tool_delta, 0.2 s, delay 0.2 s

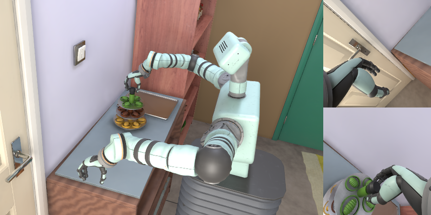R -59 738 1425, 1 100 -1, -92 2 38, 37, tips 11 13 105, 18 63 106, 3 63 105. L -135 752 789, 0 100 0, 95 0 -30, 45, tips 13 -10 105, 18 -68 106, 3 -68 106. Base. Camera 948, 6 50 86, 99 -12 0

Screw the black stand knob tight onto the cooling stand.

R500499499500500399499t501501500i499501500m500500500 L500500500500500500501t500500500i500500500m500500500 B500500500
